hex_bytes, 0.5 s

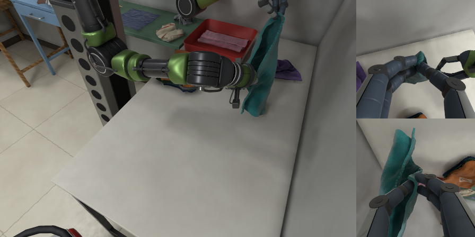R 203 435 523, 35 71 61, -94 26 23, 0, tips 0 -9 147, 12 7 149, -12 8 148. L 274 250 608, 42 78 -47, -75 0 -66, 0, tips 0 10 145, 12 -6 144, -12 -5 147. Base. Camera 659, 0 76 65, 100 0 0

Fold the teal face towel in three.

9237415557E2A8782BFF58008008008008008008008008008748238CE8A06C8433FFF800800800800800800800800800800800800
